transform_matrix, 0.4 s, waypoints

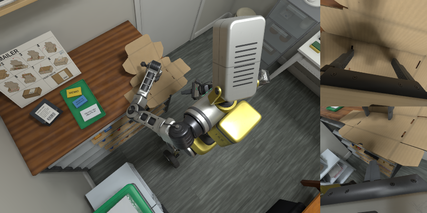R 262 -85 856, 60 55 -58, 67 -74 -1, 0. L 463 27 876, 14 0 -99, -4 -100 0, 110. Base. Camera 27 400 1921, 23 -26 -94, -66 -75 5
right matrix: 0.436 0.671 0.600 0.262 0.389 -0.742 0.546 -0.085 0.811 -0.005 -0.584 0.856; gripper: 0.000
left matrix: 0.989 -0.041 0.140 0.463 -0.041 -0.999 -0.003 0.027 0.140 -0.003 -0.990 0.876; gripper: 0.110
base: 0.000 0.000 0.000

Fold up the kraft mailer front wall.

right matrix: 0.438 0.670 0.599 0.301 0.388 -0.742 0.547 -0.078 0.811 -0.007 -0.585 0.827
left matrix: 0.990 -0.033 0.140 0.463 -0.037 -0.999 0.023 0.029 0.139 -0.028 -0.990 0.866
